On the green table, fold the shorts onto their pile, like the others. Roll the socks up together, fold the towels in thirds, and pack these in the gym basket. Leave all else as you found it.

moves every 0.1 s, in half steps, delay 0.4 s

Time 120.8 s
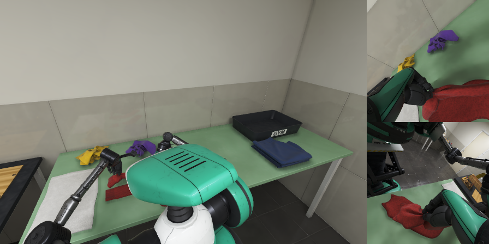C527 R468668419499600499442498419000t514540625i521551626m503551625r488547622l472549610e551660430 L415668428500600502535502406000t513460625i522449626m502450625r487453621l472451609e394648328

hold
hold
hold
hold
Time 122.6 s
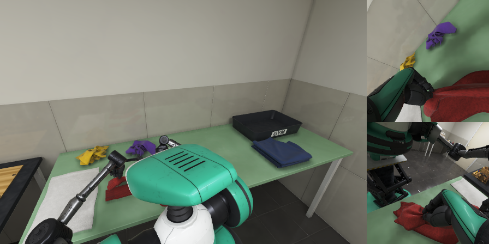C527 R473673415521596483441498419000t513540625i521551626m503551625r487548622l472549610e548661430 L416673426485599497534502406000t513460625i522449626m502450625r487453621l472451609e395647330

R497526493502500502500 L502530486
R497524493503500505500e512504498 L502530486
R497524493503500505500 L502528488500500498500
R499520496508500511500 L504522490503500492500
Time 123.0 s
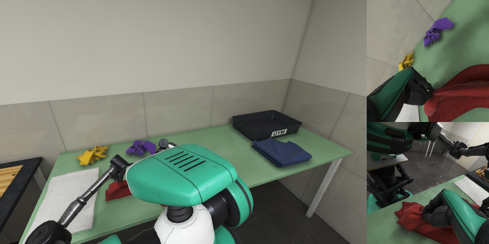C527 R473678414523595481441498419000t513540625i521551626m503551625r487548622l472549610e548663429 L416678424483598496534502406000t513460625i522449626m502450625r487453621l472451609e395648328

R501518496512500516500 L501516492504500488500
R501514496513500518500 L501514494504500486500
R499514496513502518500 L503514496504502486500
R499514496513502520500 L501514496506500487500
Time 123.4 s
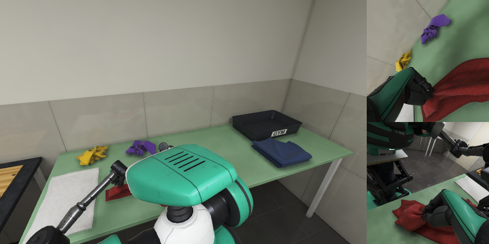C527 R472683412521596483441499419000t513540625i521551626m503551625r488548622l472549610e550665429 L417684421484599496534502406000t513460625i522449626m502450625r487453621l472451609e394651326

R500514498513500520500 L501514496506500487500
R500510498510500514500 L503512496504500490500
R500506498505500509500 L500506498503500494500
R498502498501500504500
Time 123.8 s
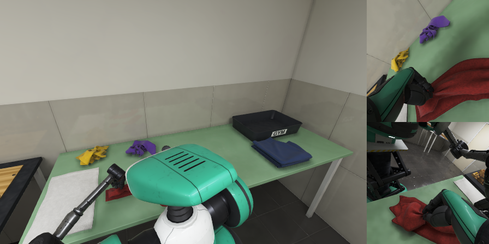C527 R471686412508599493441499419000t513540625i521551626m503551625r488547622l472549610e555666427 L418687420493600499534502406000t513460625i522449626m502450625r487453621l472451609e393654322

R500502500 L500502500
hold
hold
hold
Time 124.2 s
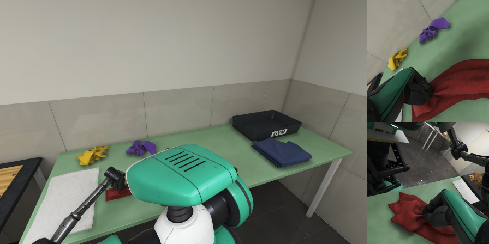C527 R471688412499600498441498419000t513540625i521551626m503551625r488547622l472549610e560666426 L418689420499600502534502406000t513460625i522449626m502450625r487453621l472451609e393656319

R500502500t506537480i497477489m502490495l500501500 Li496522489m503510495
Rt505525488i499488495m501498497r499507501l499505500 Lt505475488i498512494m502503497r499493501l498494501
R500502500t502498498i500508500m500511500r499516501l497519501 Lt502502498i499491500m502487500r499483502l498483502
Rt501478500i499518500m499522500r499525500l499525500 Lt501522500i500479500m501478500r499475501l500476501
Rt501474500i499522499m500521500r500519500l501519500 Lt502526500i499477499m501479500r500483500
Ri499518499m500514500r501509499l501510499 Li499482499m501486500r502492499
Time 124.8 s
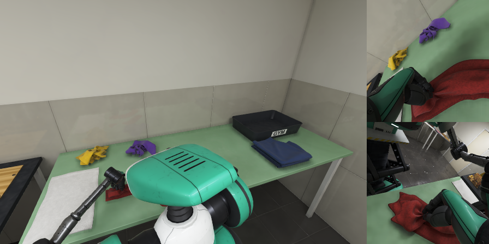C527 R471689412499600498441498419000t514540625i521551626m504551625r488547622l472549610e561666426 L418689420499600502534502406000t513460625i522450626m502450625r487453621l472451609e393657319

Rt500493500m500505500r501506499l502506499 Lt500507500i499492500r501494499l501493498
Ri500503500 Lt500500501i500498500l501495499
hold
Lt500499500i500501500
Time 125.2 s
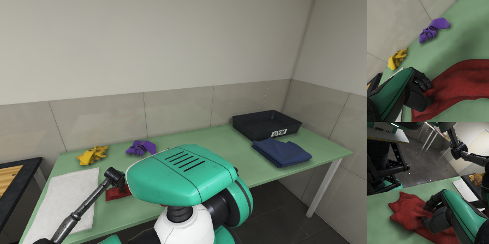C527 R471689412499600498441498419030t515524625i521568626m504572625r486571622l471573610e561667426 L418689420499600502534502406031t515477624i522431626m503430625r486430623l471428611e393657319

hold
hold
hold
hold
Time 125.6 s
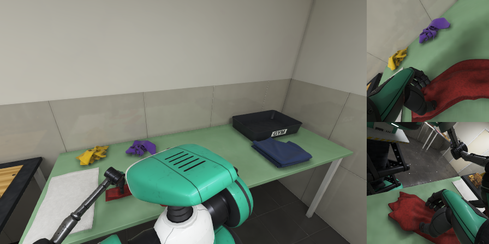C527 R471689412499600498441498419044t515517624i521577625m504576625r487577621l473578609e561667426 L418689420499600502534502406044t515483625i521424625m504424625r487424622l472421609e393657319

hold
R500496500 L500496500
R502478500500502500500 L500480500
R504458501500506500500 L498460500498500498500e495478505
R509444505500512500500 L490444498e491470505
R515442510500520500500 L480440497500500500500
R522454516500530502500 L472450496502500500500
R524464518500536502500 L468460495
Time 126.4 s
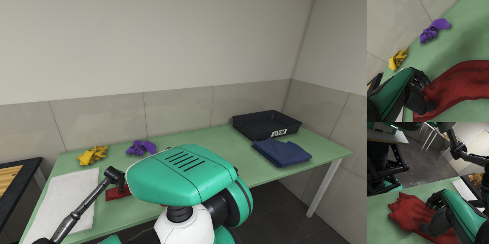C527 R471686412499600498441498420044t515517624i521576625m504576625r487577621l473579609e561666426 L418687420499600502535502406044t515483624i521424625m504424625r487424622l472421609e393656319

R528474518498538502500 L465470493502500500500
R528476518498540502500 L463472492
R528478518500540502500e565460484 L463474492502500500500
R528478518500540502500 L464474494502500502500
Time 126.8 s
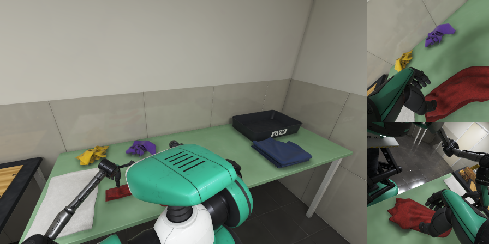C527 R474676415498600499428498430044t515517624i521576625m504576625r487577621l473579609e564662427 L414676420499600502534502406044t515483624i521424625m504424625r487424622l472421609e391651319

R527476520499538504500 L464472494504500503500
R529478521497538504500 L465472493
R529478519498540502500 L463472492502500500500
R528478518498540502500 L462472494502500500500
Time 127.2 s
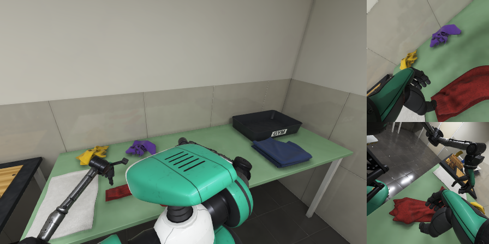C527 R480671418496600499412496453044t515517624i521576625m504576625r487577621l473579609e577656424 L406671418499600503534503406044t515483624i521424625m504424625r487424622l472421609e389649316

R528476518500538502500 L464472494504500501500
R528476518500538502500 L463472492
R528476518500538502500 L463472492
R526478518500538502500 L465474493502500500500
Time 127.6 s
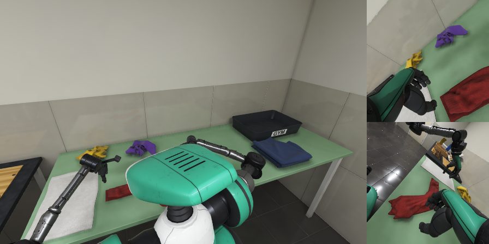C527 R486667422494600499402494479044t515517625i521576625m504576625r487577621l473579609e589644419 L399665417498600505534505406044t515483624i521424625m504424625r487424622l472421609e388646314

R520482513500530502500 L474480496
R513490508500518502500 L484488498502500502500
hold
R502498502 L498498500
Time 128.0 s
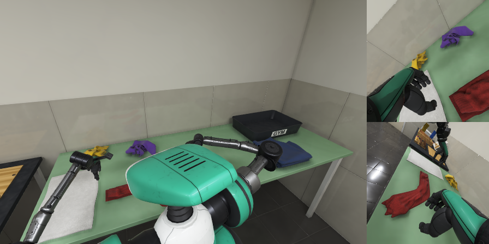C527 R491662426492600501400492505044t515517625i521576625m504576625r487577621l473579609e600621409 L391660416498600507534507406044t515483624i521424625m504424625r487424622l472421609e387644312

hold
R500498500500500500500
hold
B499503497
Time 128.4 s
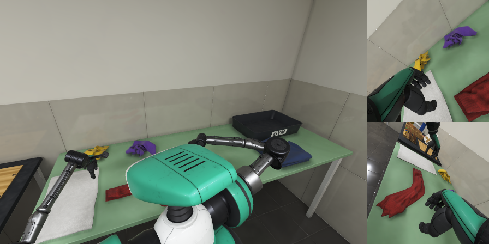C527 R493660428491600502402491517044t515517625i521576625m504576625r487577621l473579609e602612402 L388657416497600508534508406044t515483624i521424625m504424625r487424622l472421609e387644311

B497510490
B494522479
B491533467
B489543458
B487550451
B487554447
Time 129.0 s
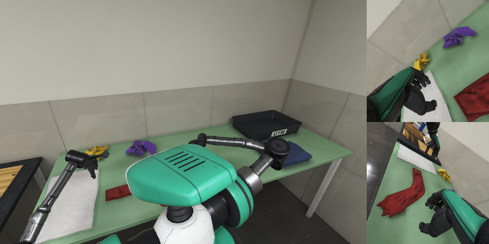C527 R494660427491600501402491518044t515517625i521576625m504576625r487577621l473579609e602612400 L389658416497600508533508406044t515483624i521424625m504424625r487424622l472421609e386643311

B487554446
B487552449
B488547454
B490539461
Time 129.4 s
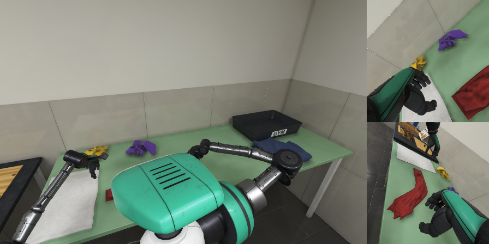C527 R496660415492600503405491528044t515517625i521576625m504576625r487577621l473579609e601612377 L391657416498600508523508403044t515483624i521424625m504424625r487424622l472421609e377643312

B492529471
B495517483
hold
hold
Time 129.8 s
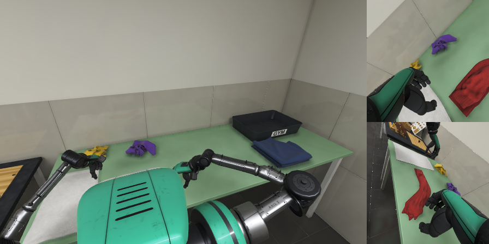C527 R497660400492600504410491542044t515517625i521576625m504576625r487577621l473579609e596612347 L393657415499600508509508401044t515483624i521424625m504424625r487424622l472421609e364643315

R504502503
hold
hold
hold
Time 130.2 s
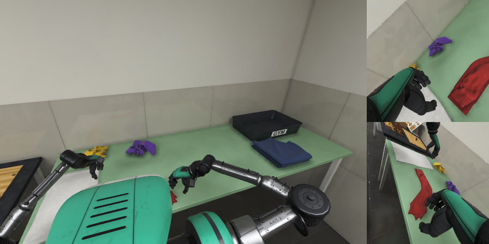C527 R497660394493600504412491547044t515517625i521576625m504576625r487577621l473579609e593612336 L394657415500600509503509400044t515483624i521424625m504424625r487424622l472421609e360643317

hold
hold
R491506507500502500500t500503500i500499500r500498500l500498500 L485500490500498500500
R478512513498504498500t501508499i500497500m500498500 L471498477500494500500
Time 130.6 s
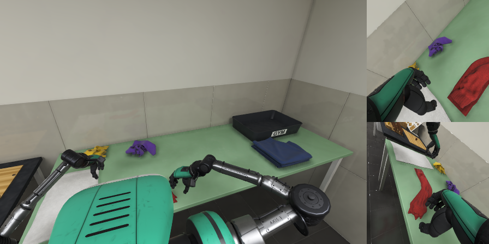C527 R497660394492600504412491547044t515517625i521576625m504576625r487577621l473579609e593612336 L394657415500600508503508400044t515483624i521424625m504424625r487424622l472421609e360643316

R471518520498504498500t500502500i500498500e493552558 L462498472500492500500
R476518525498506498500t500506499i500497499e482490540 L462500472500492500500
R474518522500506498500t500497500i500499500m500499500e472440526 L460500472500494500500
R466520523500506498500i500501500e461424532 L453498464500492500500
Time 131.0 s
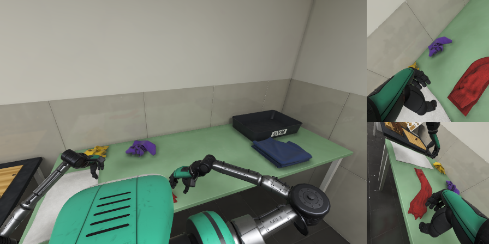C527 R497660395492600504412491547043t515518625i521576625m504576625r487576621l473578609e593612337 L393657415500600508503508400044t515483624i521424625m504424625r487424622l472421609e360644316

R455526529498508498500e446428546 L442500457500490500500
R452534535498510498500 L435500449500488500500
R457542532499508496500 L432500445500492500500
R468550521498508498500 L435500439500498500500
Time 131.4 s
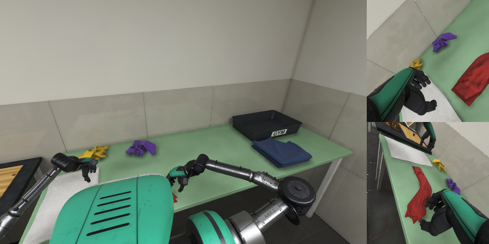C527 R492664399495600503414494550035t515523624i521573625m504574625r487575622l473577609e589612346 L386657410499600509508509401044t515483624i521424625m504424625r487424622l472421609e356644309

R482556511 L439498434500506500500
R493554503500506500500 L451498440500510500500
R500540500 L466498458498510500500
R500522500 L481498477498506500500
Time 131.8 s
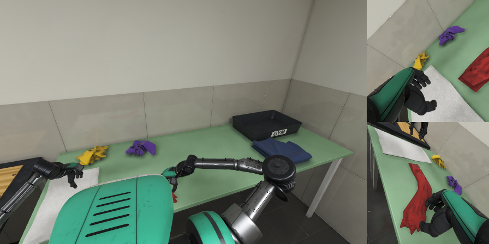C527 R483671405498600502416497555040t515519624i521574625m504574625r487575622l473577609e577598355 L373658400498600509515509402044t515483624i521424625m504424625r487424622l472421609e351643296

hold
L498500498
hold
hold
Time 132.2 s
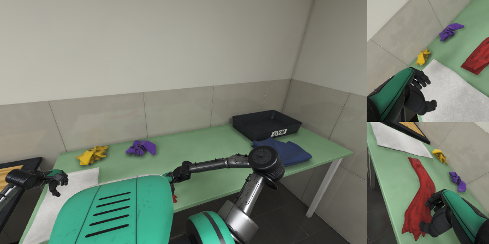C527 R480681406498600501418498558040t515519624i521574625m504574625r487575622l473577609e570595361 L363657388499600509510509401044t515483624i521424625m504424625r487424622l472421609e349640282

R500480500500502498500
R500462500
R500450498
R500452498
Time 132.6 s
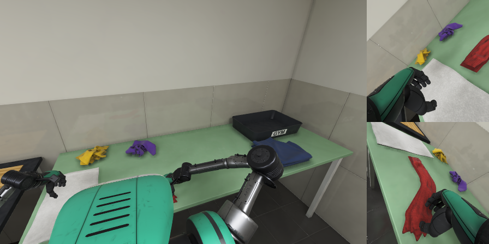C527 R480682406498600501419498558040t515519624i521574625m504574625r487575622l473577609e569595361 L362657387499600509509509401044t515483624i521424625m504424625r487424622l472421609e349640281

R500468498
R500488500
hold
hold
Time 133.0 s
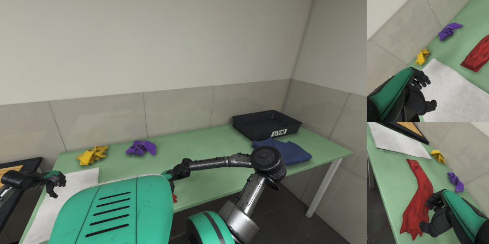C527 R480675406499600501419498559040t515519624i521574625m504574625r487575622l473577609e571594359 L362657387499600509509509401044t515483624i521424625m504424625r487424622l472421609e349640281

hold
R502498500
R509496505500502500500
R524492512502506500500
